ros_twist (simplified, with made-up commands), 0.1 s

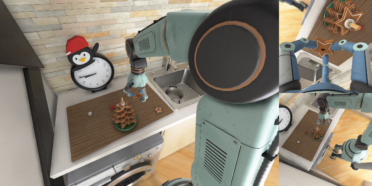R 424 -32 1121, 0 1 -100, 100 7 0, 36, tips 0 -31 133, 20 12 132, -21 12 132. Base. Camera 45 170 1539, 64 -36 -68, -49 -87 0

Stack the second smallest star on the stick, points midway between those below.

twist: {linear: {x: 0.021, y: 0.057, z: 0.051}, angular: {x: -0.01, y: 0.00, z: -0.68}}
gripper: {position: 0.021}
thumb: {thumb_x: 0.000, thumb_y: 0.000, thumb_z: 0.000}
index: {index_x: 0.000, index_y: 0.000, index_z: 0.000}
middle: {middle_x: 0.000, middle_y: 0.000, middle_z: 0.000}
cmd_vel: {linear: {x: 0.000, y: 0.000}, angular: {z: 0.00}}
